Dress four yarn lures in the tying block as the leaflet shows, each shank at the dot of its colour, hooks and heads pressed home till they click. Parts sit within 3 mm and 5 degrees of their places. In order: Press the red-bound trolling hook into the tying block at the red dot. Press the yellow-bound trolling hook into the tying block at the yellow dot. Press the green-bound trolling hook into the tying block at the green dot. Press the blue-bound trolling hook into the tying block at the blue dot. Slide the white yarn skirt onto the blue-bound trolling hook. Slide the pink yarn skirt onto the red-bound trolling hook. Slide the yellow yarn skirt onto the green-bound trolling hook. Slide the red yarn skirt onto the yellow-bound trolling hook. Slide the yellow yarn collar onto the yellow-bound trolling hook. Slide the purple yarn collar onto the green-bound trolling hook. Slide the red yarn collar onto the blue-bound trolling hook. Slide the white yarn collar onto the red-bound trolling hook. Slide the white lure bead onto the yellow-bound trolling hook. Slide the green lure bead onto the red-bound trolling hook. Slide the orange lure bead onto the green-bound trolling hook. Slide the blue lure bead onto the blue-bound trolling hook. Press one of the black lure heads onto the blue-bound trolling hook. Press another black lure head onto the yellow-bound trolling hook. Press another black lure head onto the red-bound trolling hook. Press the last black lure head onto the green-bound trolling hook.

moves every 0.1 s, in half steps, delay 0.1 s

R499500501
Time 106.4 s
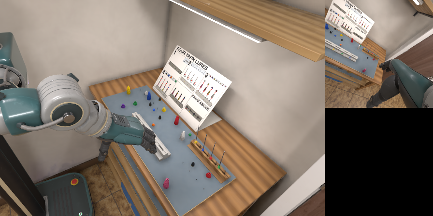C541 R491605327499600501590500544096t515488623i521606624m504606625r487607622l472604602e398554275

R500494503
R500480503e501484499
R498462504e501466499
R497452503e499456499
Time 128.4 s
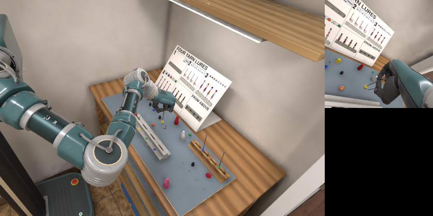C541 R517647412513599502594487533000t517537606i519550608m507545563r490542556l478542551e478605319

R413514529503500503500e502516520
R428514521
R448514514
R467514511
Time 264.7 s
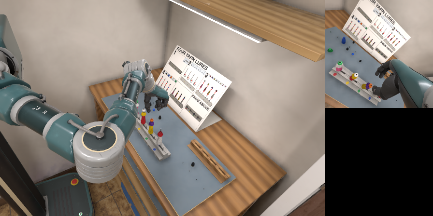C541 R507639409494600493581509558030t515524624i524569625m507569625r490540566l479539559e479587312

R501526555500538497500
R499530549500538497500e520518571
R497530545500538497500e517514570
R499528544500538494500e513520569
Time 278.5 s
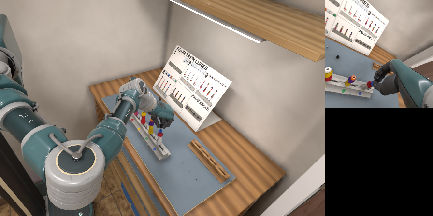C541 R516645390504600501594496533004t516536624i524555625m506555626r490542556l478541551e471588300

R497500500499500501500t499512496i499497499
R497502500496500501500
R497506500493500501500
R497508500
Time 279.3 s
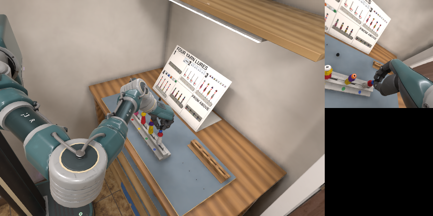C541 R516647390503600498594498534004t516536624i524555625m506555625r490543556l478541551e472588301

R497518500t499514496
R497518500t499516495i499494498m500491496
R497516500t500517494
R497512500i498495498
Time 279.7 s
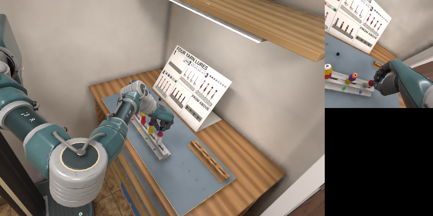C541 R516649390504600498594497534004t515536624i524554625m506555625r490543556l478541551e472588301

R497510500
R497500500
R497492500
R497492500
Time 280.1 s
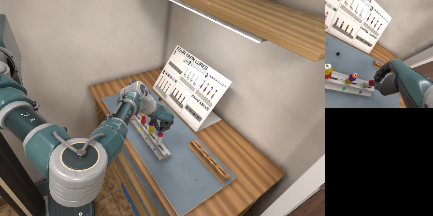C541 R516649390503600498594498534004t515536624i523555625m506555625r490543556l478541551e472588301

Rt499514495i499495498
Rt499515495i499494498m499490495
Rt500516495
hold
Rt500516494
hold
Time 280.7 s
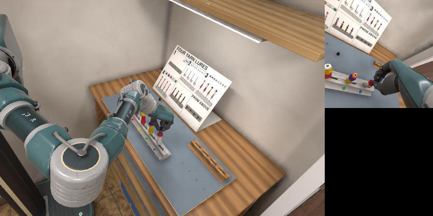C541 R516649390503600498594498534004t516537624i524555625m506555626r490543556l478541551e472588301

hold
R499500501t499508498i499497499m500494498
R499504501t500500501i500499500m500499500
R497504500t500499500i500501500m500501500
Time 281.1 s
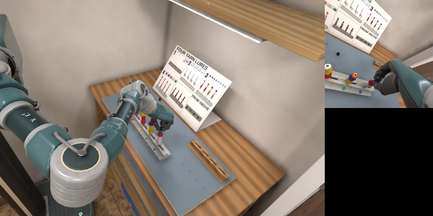C541 R516649390503600498594498534005t516536625i524555625m506555626r490543556l478541551e472588301

Rt500499500i500502500m500502500
R497504500t500499499i500503500m500503500
Rt500498500i500503500m500503500
Rt500492499i500509500m500509499r500500503l500499502
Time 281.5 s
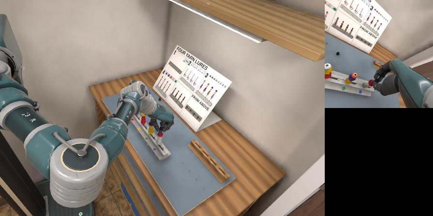C541 R516649390503600498594498533009t516534625i524558625m506558626r490543556l478541551e472588301

Rt499488499i500513500m500513499r500499503l500498505
Rt499491500r500498507l500499504
Rr500499503
Rm500501500r500500502l500500502
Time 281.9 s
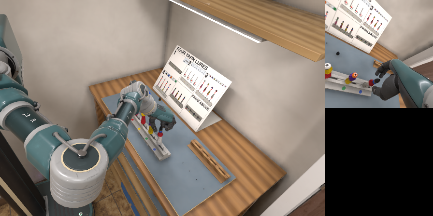C541 R516649390503600498594498533032t515523624i524570625m506570625r490541561l478540555e472588301

R497496503r500500502
R497480508
R497466521r500500502l501500502
R499466549500496500500r500500502
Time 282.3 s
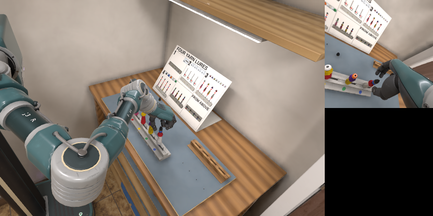C541 R516647391503600498594498533034t515522625i524571625m506571625r490541563l478540557e473588301

R500478578499492501500
R501494598500488503500r500500502l500500501e542504577
R501506606501484501500r500499501l500499501e539506583
R498514606501482501500e534508583
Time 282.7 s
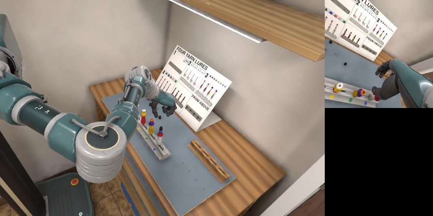C541 R517644408502600498592499540034t515522625i524571625m506571625r490541566l479540559e480588313

R498520603501480501500
R500532599504480502500
R499548592504482502500
R499568574501488501500
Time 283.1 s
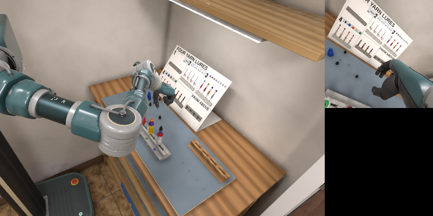C541 R517650429500600499585500552034t515522625i524571625m506571625r490540566l478539560e486591331

R500584557500492500500
R498590534e495542539
R496584517501498499500e493538525
R497564505
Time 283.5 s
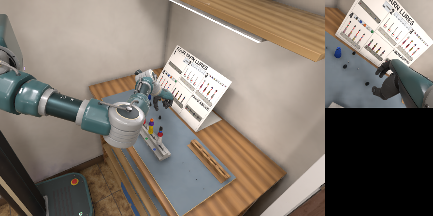C541 R517667440500600499582501557034t515522625i524571625m506571625r490540566l478539560e486599343

R497544500
R499522499
hold
hold
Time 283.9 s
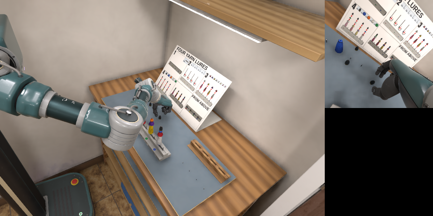C541 R517675440500600500582500557034t515522625i524571625m506571625r490540566l478539560e485605345

hold
R496510501t500506499i499496500m500496500
R497522503
R497528503t500505500i500496500m500496500
R496522501t500503500i500496500m500496500
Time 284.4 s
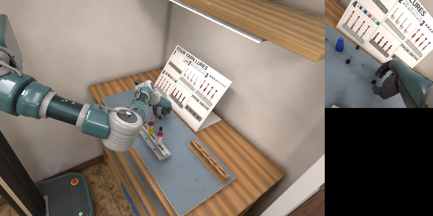C541 R517678440500600500582500557025t515527624i523567625m506567625r490540566l478539560e485606345

R497518500t500503500i500496500m500496500
R499510501t500504500i500496500m500496500
R499506501i500496500m500496500
Rt500503500i500496500m500496500
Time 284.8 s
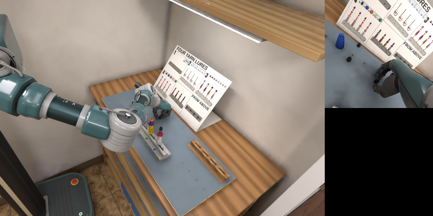C541 R517681440500600500582500557017t515531624i524563625m506562625r490540566l478539560e484608346

Rt500504500i500495500m500496500
Rt500504500i500495500m500496500
R497498500t500504500i500495500m500496500
Rt500499500i500495500m501500500
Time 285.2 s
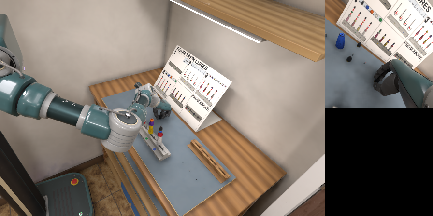C541 R517682440500600500582500557008t515534624i524557625m506558625r490540566l478539560e484608346

Rt500501500i500499500m500499500
Rt501508497i499498498m500497498r500500499l500500499
R497496500t502515495i499496497m499494497r500500497l501500497
R497486500t501513496i499495498
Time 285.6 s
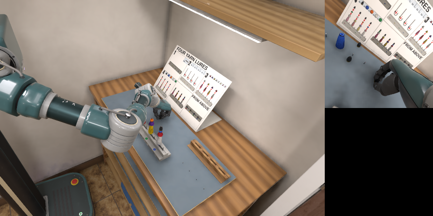C541 R517682440500600500582500557006t515535624i524556625m506557625r490540565l478539559e484608346

R497470500r500500497l501501497
R497448500m500494498r500500497l501501497e509472492
R496430498i498494498r500500497e512460489
R490416495r500500497l500500498e511458482
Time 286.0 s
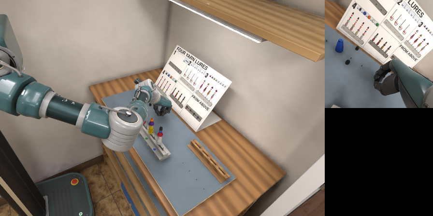C541 R517674440500600500582500557004t516537624i524556625m506557625r490540561l479540555e485605345

R484408488t501511496m500494497r500500497l500500498e509458474
R472408474501500499500t501512496i499493498m500493497l500500498e505458461
R460416464t501514495i499492497m500493496r499501498l500501498
R448434450502500496500t501515495i498492497m500492496
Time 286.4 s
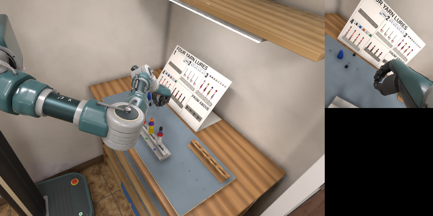C541 R513655436501600501582499557004t516537624i524555625m506557625r491540558l479540552e486596339

R440452441
R438466440500500497500r500501499l500501499
R445476447e486486445
R457490461500500500500e488490460
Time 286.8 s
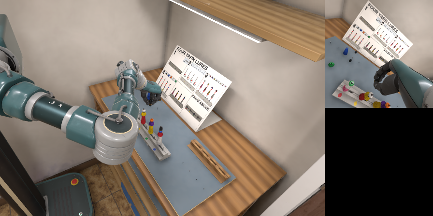C541 R501645424504600502582496557004t516537624i524555625m506557625r490541557l478541551e484592326

R470500476r500502499
R484504488
hold
hold
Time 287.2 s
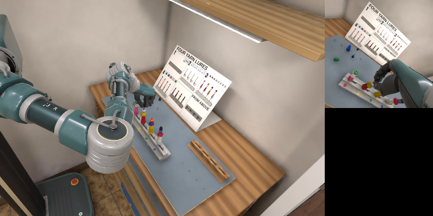C541 R496645419504600502582496557004t516537624i523555625m506557625r490543556l478542551e482591320

hold
R496502501
R494506500500500497500
R494510500
R497510500
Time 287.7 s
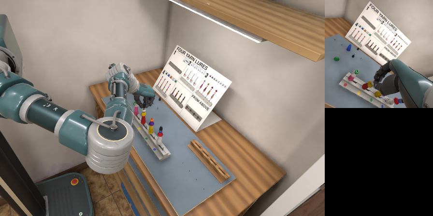C541 R496646419504600502582495557004t516537624i523555625m506557625r490543556l478542551e482591320

R497510500
R499512501
R499516501
R497518500
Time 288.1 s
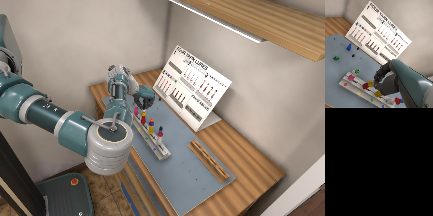C541 R496648419505600502582495557004t515537624i523555625m506556625r490543556l478542551e482592320

R497518500
R497516500
hold
hold
R497502500
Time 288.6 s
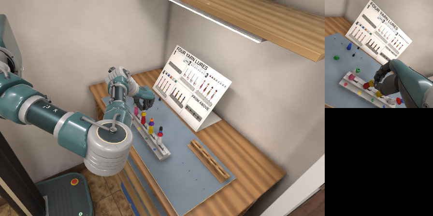C541 R496649419505600503582494557004t515537624i523555625m506556624r490543556l478542551e482593320

R496494501
R496494501
hold
Rt500515494i499493497
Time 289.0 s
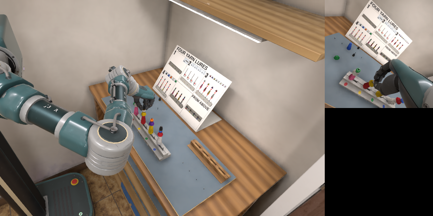C541 R496649419504600502582495557004t515537624i523555625m506557625r490543556l478542551e482593320

hold
hold
R499500501t500507498i499497499m500496498
R497504503t500500501i499500500m500499500
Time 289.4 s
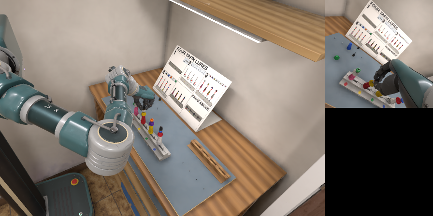C541 R496649419504600502582495557004t515537624i524555625m507557625r490543556l478542551e482593320

R497506503t500499500i500501500m500501500
Rt500499500i500502500m500502500
R497504500500500500500t500499499i500503500m500503500
Rt500498499i500503500m500504500
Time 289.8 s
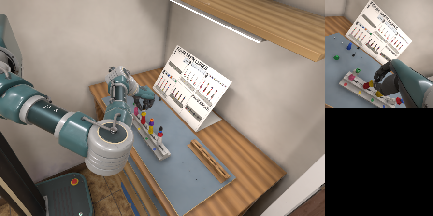C541 R496649419505600502582495557007t515535624i524556625m506558625r490543556l478542551e482593320

Rt500491500i500510500m500509500r500499504l500499503
Rt500488500i500512500m500511500
Rt500491500r500498507l501498506
Rt500496500l500499504
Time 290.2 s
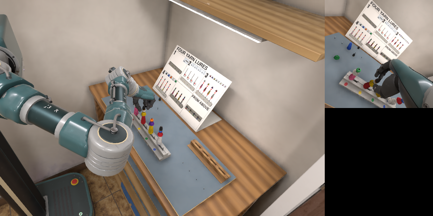C541 R496649419505600502582495557024t515527624i524566625m506567625r490542559l478541553e482594320

Ri500502500r500501503l500500503
R497496503r500500502l500500502
R496476501r500500502
R496454501
